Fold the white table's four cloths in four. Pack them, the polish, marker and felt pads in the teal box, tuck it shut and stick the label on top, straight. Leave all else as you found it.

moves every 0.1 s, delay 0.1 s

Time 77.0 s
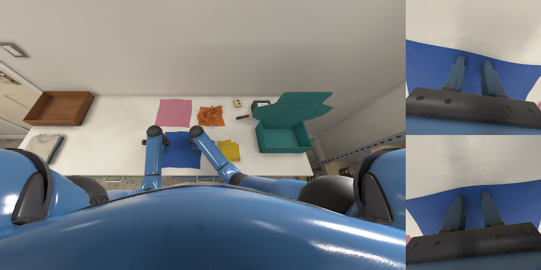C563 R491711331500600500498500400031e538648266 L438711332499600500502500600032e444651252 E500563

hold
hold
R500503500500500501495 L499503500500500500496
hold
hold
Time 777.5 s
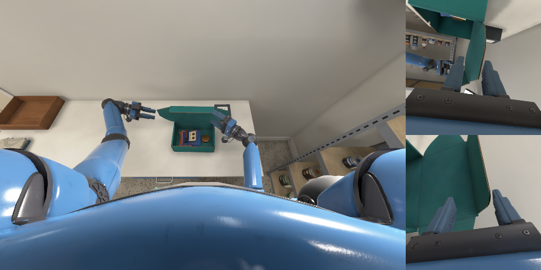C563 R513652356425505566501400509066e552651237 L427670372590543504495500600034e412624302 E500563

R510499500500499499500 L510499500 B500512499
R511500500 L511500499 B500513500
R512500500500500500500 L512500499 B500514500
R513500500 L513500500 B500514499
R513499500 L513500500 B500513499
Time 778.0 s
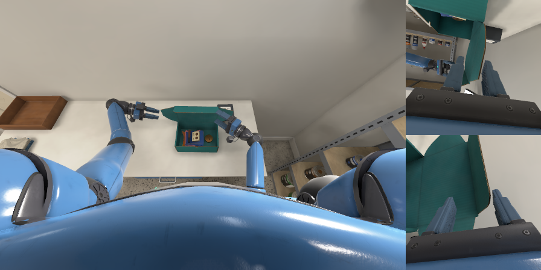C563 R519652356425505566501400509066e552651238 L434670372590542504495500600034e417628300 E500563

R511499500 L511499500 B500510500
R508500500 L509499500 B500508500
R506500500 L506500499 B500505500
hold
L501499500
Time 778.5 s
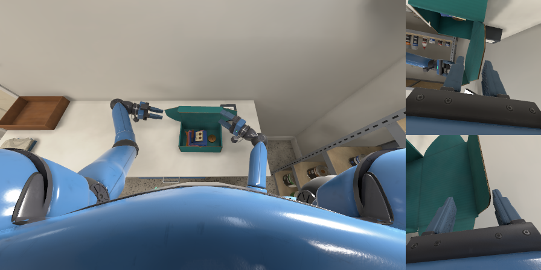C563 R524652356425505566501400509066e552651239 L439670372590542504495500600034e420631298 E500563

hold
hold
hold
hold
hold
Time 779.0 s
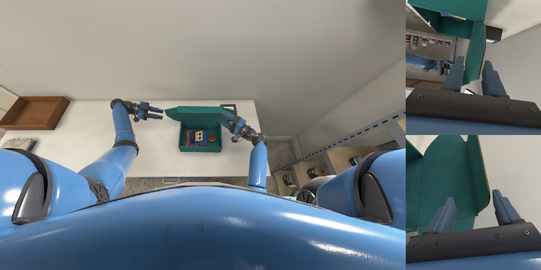C563 R524652356425505566501400509066e551651239 L439670372590542504495500600034e419631298 E500563

hold
hold
hold
hold
R507500497505496496497
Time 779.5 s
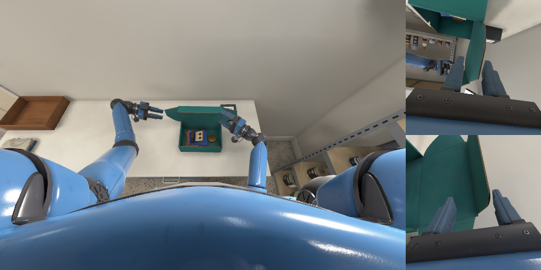C563 R524652356425505566501400509066e551651239 L439670372590542504495500600034e420631298 E500563

R513500493510492492496
R515500493511491491500
R515500495511491491500
R515500496511491491497
R515501496511491491500
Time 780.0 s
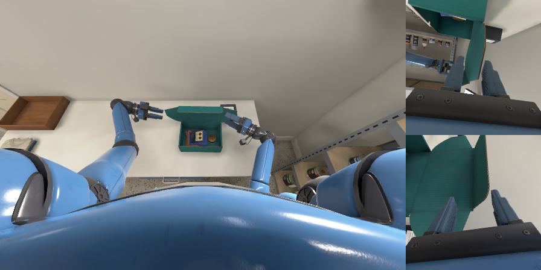C563 R531652353417506555486401490059e552651244 L439670372590542504495500600034e420631298 E500563

R514501497511490490497
R515500498511491490500
R516501499510491491500 L500500500500501502500
R516502500510491492496 L500499500501501505500
R518502502510492492500 L500498501501501506500
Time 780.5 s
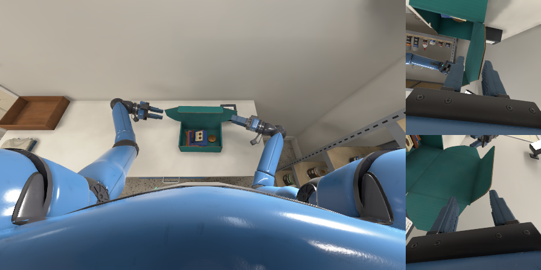C563 R540652351410511541473410466052e557651254 L439670372589544504496499600034e420631298 E500563

R519503504510492491500 L500498501501501505500
R519503506510492491500 L501497502501501505500
R519503507510492491496 L501497502501501506500
R519504508510492491500 L500496502501501506500
R519504509510491492497 L500495502501502505500
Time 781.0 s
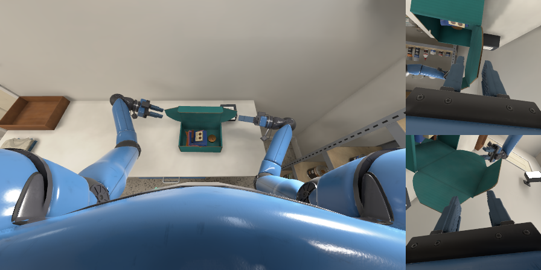C563 R550654354407520530466424445048e565648266 L439668373584554503498497600034e422632298 E500563

R518504509510491492500 L500495502501502505500
R516504510510492491500 L500495503501501506500
R513503510510492491500 L501496502501501505500
R511503509510492491496 L500496502501501505500
R508503508510492491500 L500497501501501505500
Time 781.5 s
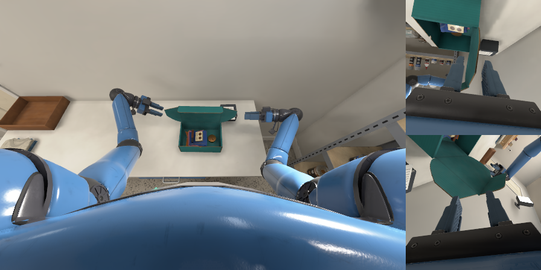C563 R559656360407530519466442426041e572642279 L439666374578562502501495600034e423631299 E500563

R505502508510492491500 L500497501501501505500
R502502508510492491500 L500498501501501503500
R501502507510492491497 L500498501
R500502507510492491500
R500502508511492492500 L501498501
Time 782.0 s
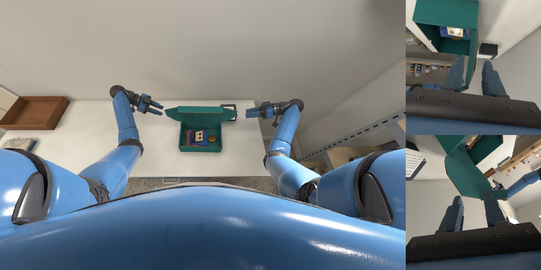C563 R561658364410543512471463412038e575638286 L439665375574567502503494600034e424631299 E500563

R500501508511491492500
R499501508510491491497 L500498500
R499501508510492491500 L500498500
R499502508510492491500
R499502507511492491500 L501499500
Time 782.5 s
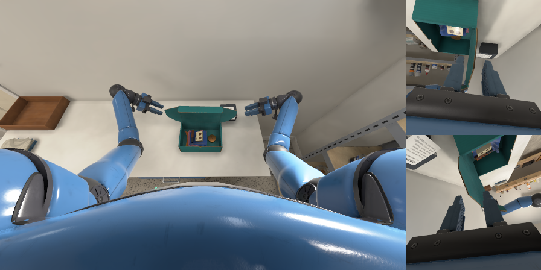C563 R561659368417555507482486403035e575635292 L439664375575567502503494600034e424631299 E500563

R499501506511492492497 L501499500
R498501505510492492500 L501499500
R496503504509492492500
R490509502506495495500 L501500500
R485513501
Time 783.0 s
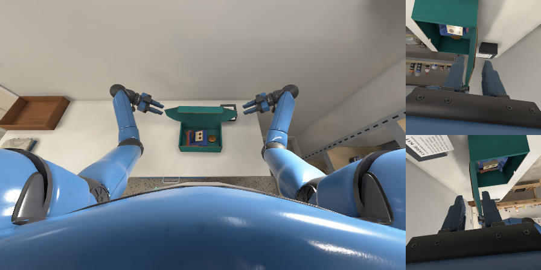C563 R559660372425566506497506400032e573633295 L439664375575567502503494600034e424631299 E500563

R489510500 L501501500
R496503500
hold
hold
hold
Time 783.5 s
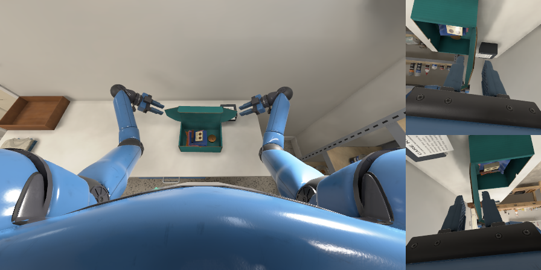C563 R556664372426567506497506400032e571635294 L440664375575567502503494600034e425631299 E500563

hold
R495503500500500499497 L504502500500500500497
R491506500500500499496 L509505500
R489507500500500500500 L511507499
R489507501 L511507499
R489507501500500500496 L512507500500500500497
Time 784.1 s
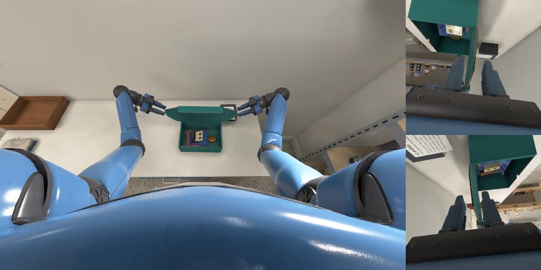C563 R552666372426567506497506400028e570636293 L443666375575567502503494600031e426632299 E500563

R490506500 L511506501
R494503500 L506504500500500500497
hold
L500499499500500500497
hold
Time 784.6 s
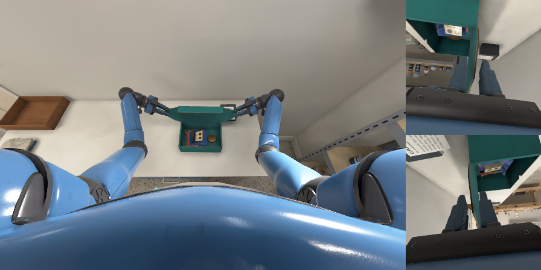C563 R548669372426567506497506400024e568636293 L447669375574567502503494600025e428633298 E500563

hold
L500500500
R501500500
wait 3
R500500500500500500496 L500500500500500500496
hold
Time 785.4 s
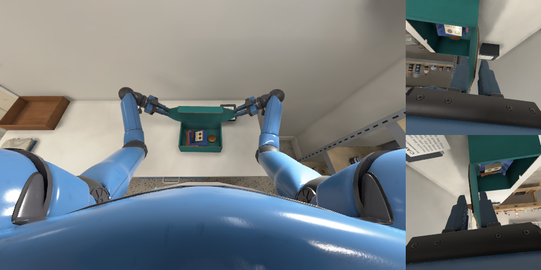C563 R549669372426567506497506400024e568636293 L447669375574567502503494600022e428633298 E500563

hold
R500499500 L500499500500500500496
R500499500500500500496
R500499500500500500496 L500499499500500500497
R500500500500500500496
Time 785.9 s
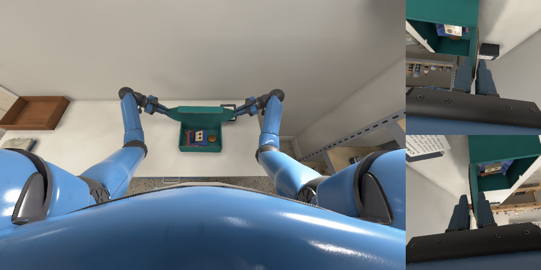C563 R549669373426567506497506400018e568636293 L447669375574567502503494600014e428633298 E500563

R500500500500500500496 L500500500500500500497
R500500499500500500497 L500500500
R500499499500500500497 L500500500500500500497
hold
R500500500500500500497
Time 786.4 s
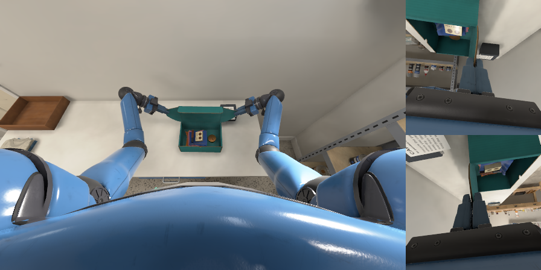C563 R549669372426567506497506400008e568636293 L447668375575567502503494600003e428633298 E500563

hold
hold
L501501500500500500506
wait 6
R500500497500505501500 L501501497500496500500
R500501494500510501500 L501501493500491500500
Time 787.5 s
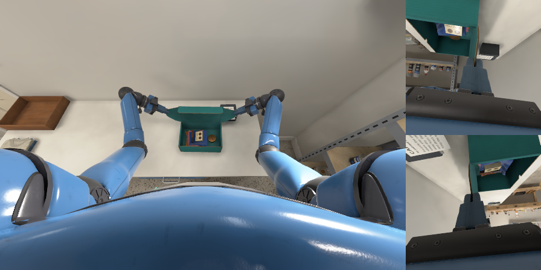C563 R549669372426567507496506400003e568636293 L447668375574567502502494600003e428633298 E500563

R500501492500511501500 L501501491501488499500
R499501491500512501500 L501501491501488499500
R499501492500513501500 L502501491500488499500
R498501492500513501500 L502501492499487499500
R497501492500514501500 L502502492500486499500
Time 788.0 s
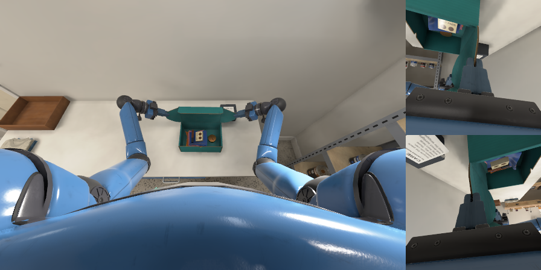C563 R548669368428566524474507404003e565643281 L447669371573566519480493598003e431641286 E500563

R497501492500514501500 L503502491500486499500
R496501491499514501500 L504502491500485499500
R495501492499515501500 L504502491499485499500
R495501492500515501500 L505502491499486499500
R494501492500515501500 L505502491500485499500
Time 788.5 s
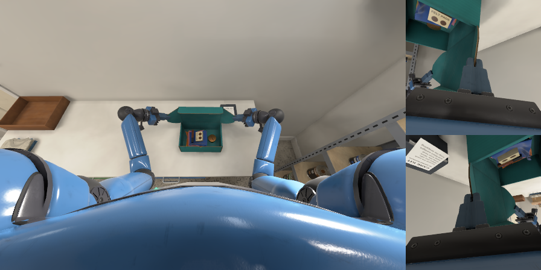C563 R546669363436564542449506414003e560648266 L449669366566564539454494589003e436647272 E500563

R494501492499515501500 L506502491500485499500
R494501492499515501500 L507502492499485499500
R493501493499516501500 L507502492499485499500
R493501493500516501500 L508502492499485499500
R492501494500515501500 L508502493499485499500
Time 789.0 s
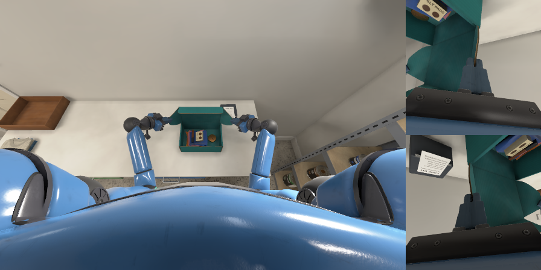C563 R543669359450563559426505432003e554651251 L452669362553563556430495572003e442651256 E500563

R492501494499515501500 L508502493499485499500
R492501495499516501500 L509502493499485499500
R491501495500516501500 L509502494499485499500
R491501495500515501500 L509502494499486499500
R491501496499515502500 L509502495499486499500
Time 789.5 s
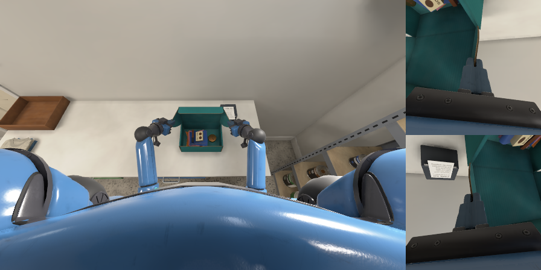C563 R538670356469562572410504457003e552651237 L456670358536562570412497548003e446651242 E500563

R491501497499515502500 L510502496499486499500
R491501498500514501500 L510502496499486499500
R491501498500514501500 L510502497499486499500
R491501499499514501500 L510501498499487499500
R492501499499514501500 L510501499499487499500
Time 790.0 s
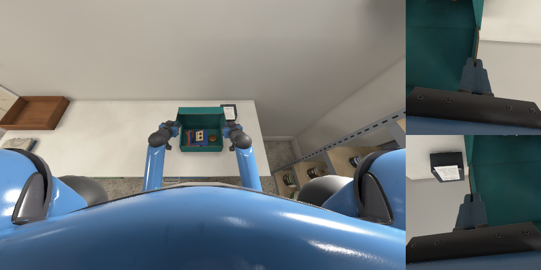C563 R533670354488562578401502483003e555650232 L461670356516562577402498522003e444650234 E500563

R492501500500513501500 L509501499500488499500
R492501500500513501500 L509501499500488499500
R493501501499512501500 L509501500499488499500
R493500501499511501500 L509500500499489499500
R494501501500511501500 L508500501500491499500
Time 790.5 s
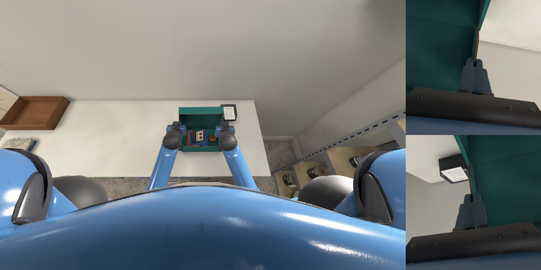C563 R529670354506562579400500507003e557651236 L466670356498562579400500498003e441650235 E500563

R496501501500507501500 L505500501500495499500
hold
L500500499500500500500
hold
R501500500 L500500500
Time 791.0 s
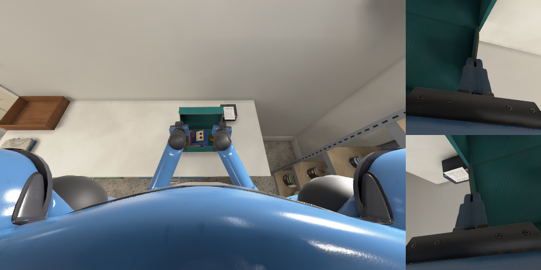C563 R527670354511561578401499515003e556651239 L468670356494562579400501491003e441651238 E500563

hold
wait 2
R501501500 L501501501
hold
hold
R500503498502501500500 L500503498502500500500
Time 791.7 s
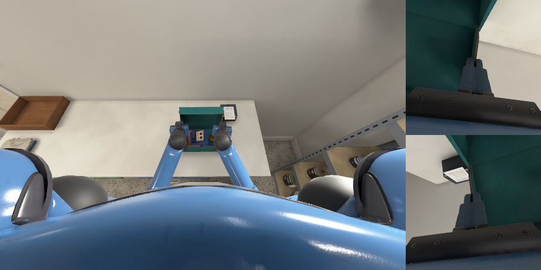C563 R527670354511561578401499515003e556651239 L468670356493561579400501491003e441651238 E500563

R500505495505501500500 L500505495505500500500
R500507493506500500500 L500506493506499500500
R500507493507500500500 L500507492507499500500
R500507493507501500500 L499507492507500500500
R500507493507501500500 L499508492507500500500
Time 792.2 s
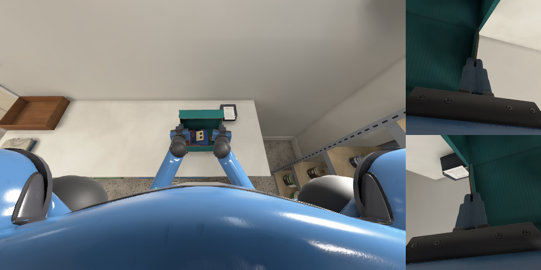C563 R527673351511552585401498515003e560650233 L468673353493552585400502491003e438650232 E500563

R500507493508500500500 L500508493508499500500
R500508492508500500500 L500508493508499499500
R500507493508501500500 L499508493507500499500
R500507494507501499500 L499508493507500500500
R500507495507500499500 L499508494507499500500
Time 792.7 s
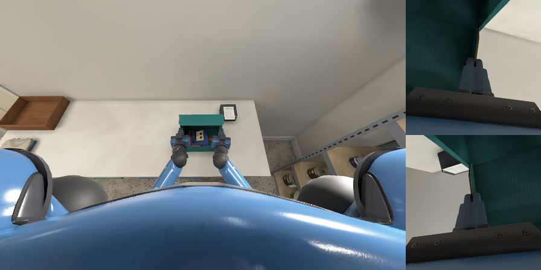C563 R527677347512538592401496515003e564649228 L467677349494538592400504492003e433648225 E500563

R500507495506500500500 L500508495506500499500
R500504497503500500500 L500505497
hold
hold
hold
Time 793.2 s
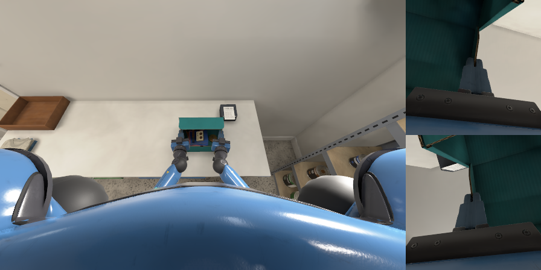C563 R527679346511531594401495513003e566648226 L467679347494531595400505492003e431647223 E500563

hold
R499499500
hold
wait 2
R500502498502500500500 L499504498502499500500
R500505497505500500500 L499507496505500500500
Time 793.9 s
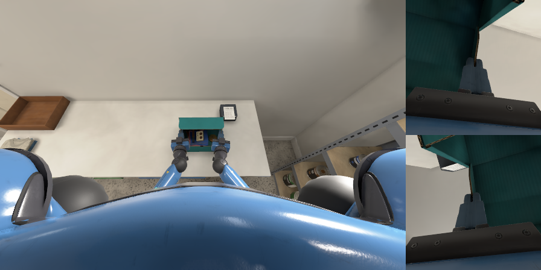C563 R527679345511530595401495514003e566648226 L467679347494530595400505492003e431647223 E500563

R501507496506500499500 L499508495506500500500
R501507496506500499500 L499508496506500500500
R501507495507499499500 L498509496506501500500
R502508495507499499500 L498509496506501500500
R502508496507498499500 L497509496507501501500
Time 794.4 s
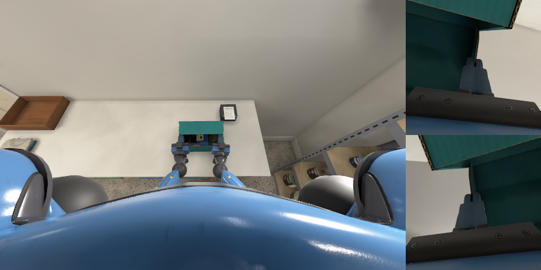C563 R527683343510518598401495511003e568648226 L467683345496517598400505495003e430647222 E500563

R503508497507498498500 L497510496507502502500
R503508497507498498500 L497510497507502502500
R502508497507498498500 L497509497506502502500
R502508497506498498500 L497508498505502501500
R502506498505498498500 L497508498505502501500
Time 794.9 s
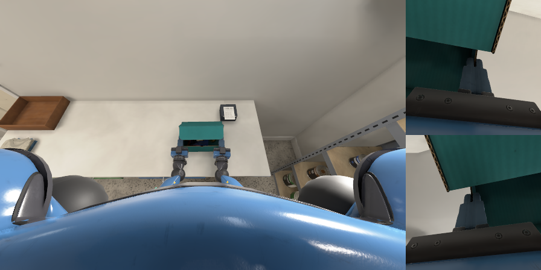C563 R528688341506504600400497506003e567648226 L466687343500503600400502500003e432647223 E500563

R501504499503499499500
hold
R500500500500500500500 L499501500
hold
hold
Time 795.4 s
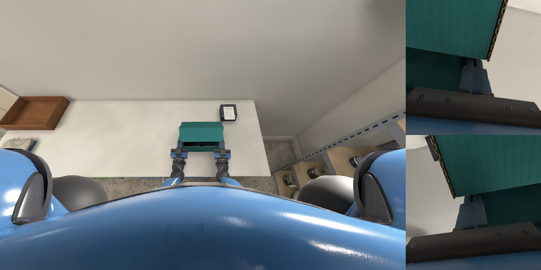C563 R528689341504500600400499504003e566648227 L465689342502499600400501502003e433647223 E500563

R500499501500500500507
hold
hold
R500500500
R500500500500500500507
hold
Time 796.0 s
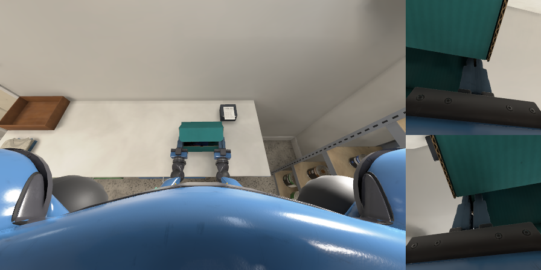C563 R529689341504500600400499504015e566648226 L465689342502499600400501502003e433647223 E500563

R499500499
R499500496
R500500492500500500503
R500500486
R499500482
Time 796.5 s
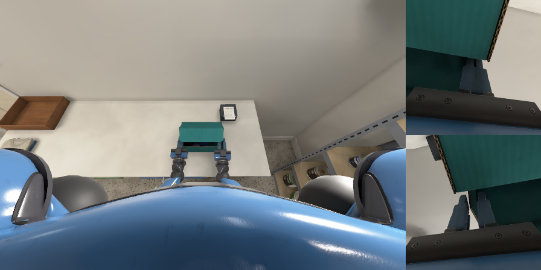C563 R528689337504500600400499504019e569648225 L465689342502500600400501502003e433647223 E500563

R499500483
R500500487499500499504
R506499490494499497500
R511497493490498494504
R518494494488498492500
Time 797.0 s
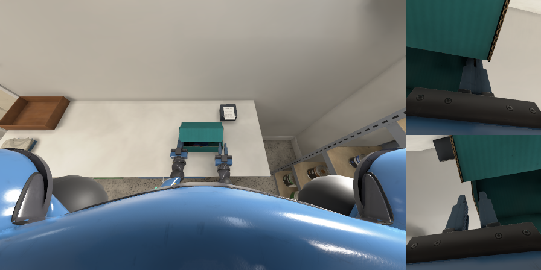C563 R530689330503506600400502503027e574646222 L465689342502500600400501502003e433647223 E500563

R523491495488498492503
R523490496488497492500
R519489498488497492503
R512489499490497492500
R507490500493496492500
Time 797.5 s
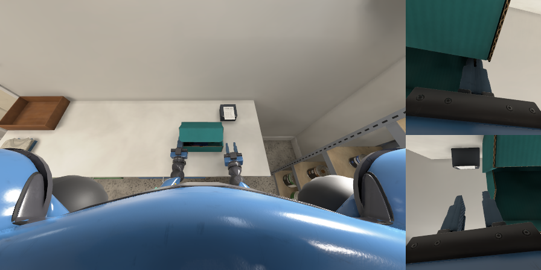C563 R541684328501528596402517496033e572639205 L465689343502500600400501502003e433647224 E500563

R506491501493496492503
R506489502493496492500
R505489502493496492500
R505488502492495492500
R504485503491494490500
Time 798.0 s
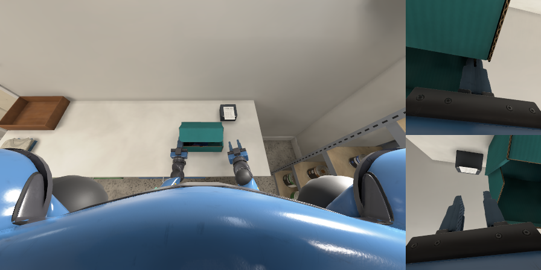C563 R544678329499541591406530486036e565638200 L465689343502500600400501502003e433647223 E500563

R504483504490494489505
R504483504489494489500
R503484503489493489503
R502485504489493488500
R501486504490493488500
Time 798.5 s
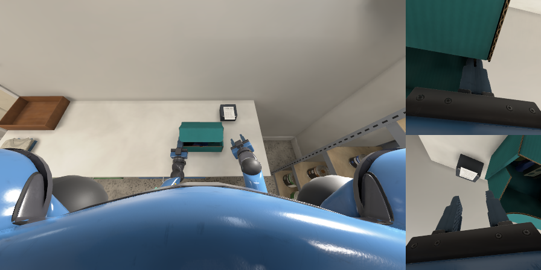C563 R547669331499559581416543467044e558641203 L465689342502500600400501502003e433647223 E500563

R498487503491492490500
R494487503491491491505
R490487504492490491500
R486487505492490491500
R482488505492490491500
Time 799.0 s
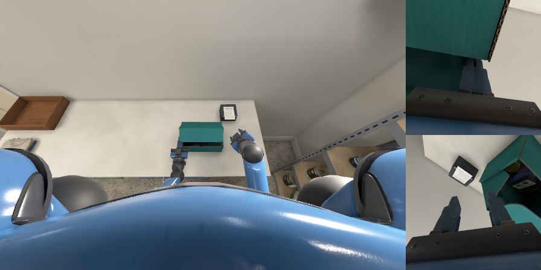C563 R544661333498572570433551446049e557646216 L465689342502500600400501502003e433647223 E500563

R479489505492489491505
R477491504492489491500
R476493504492490491500
R476495504492490491500
R476497504492490491504
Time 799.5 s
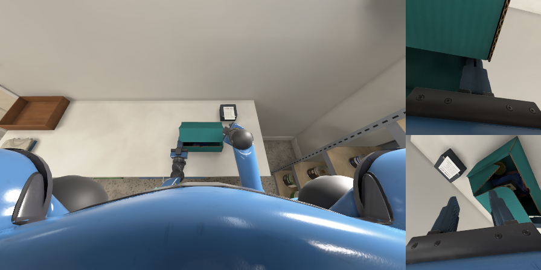C563 R532656335499582558454551427054e556651236 L465689342502500600400501502003e433647223 E500563

R474498503493489493500
R473500504494489494500
R471502504494489494500
R469502503494489495503
R467503503495489495500
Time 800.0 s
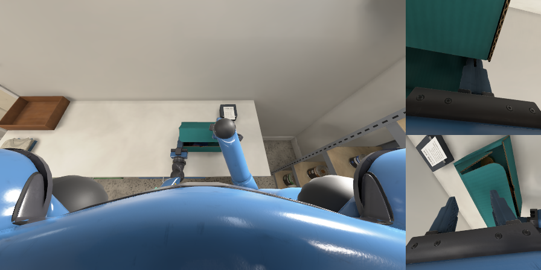C563 R517656337500588547477545414061e549651252 L465689342502500600400501502003e433647223 E500563

R465505504495488494500
R464506504494488494500
R466506503495490495500
R480504501497494498500
R494501500
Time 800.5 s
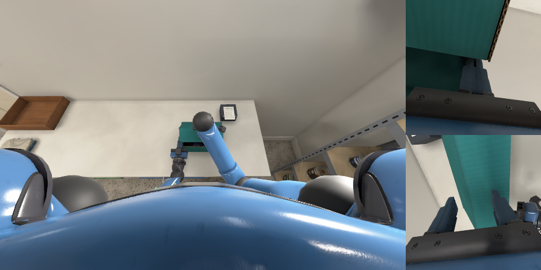C563 R499659339501592538500538408061e539648263 L465689342502500600400501502003e433647223 E500563

hold
hold
hold
R498501500 L499500500500500499504
R489505500
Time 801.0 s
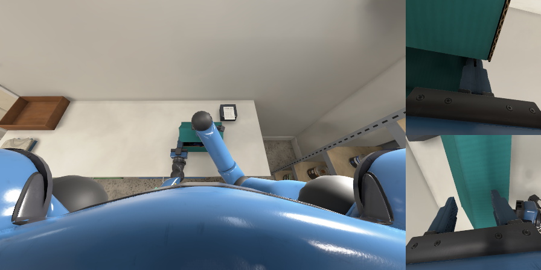C563 R498659339500593537500537407061e538648264 L465689342502500600400501502003e432647223 E500563

R481508500500501500500
R481509501
R484509502
R490509502499500500500
R495508502498500500500
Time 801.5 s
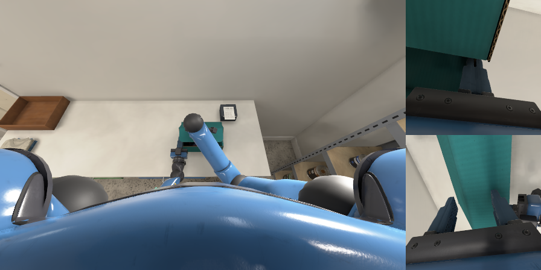C563 R490664340500593537499537407061e536647265 L465689342502500600400501502003e433647223 E500563

R499507502497500500500
R500506502
R500506502498500500500
R500506503497500500500
R500506503497500500500
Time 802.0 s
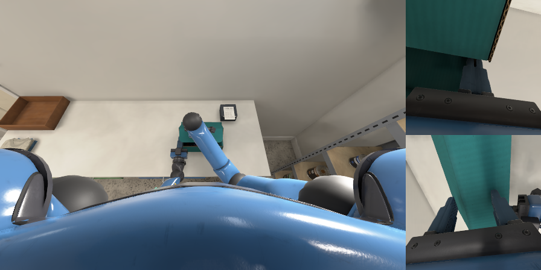C563 R489668341501594533499533406061e535647266 L465689342502500600400501502003e433647223 E500563

R500506504498500500500
R500506504497500500500
R500506504497500500500 L500500500500500500500
R500506505497500500500
R500507506496500500500
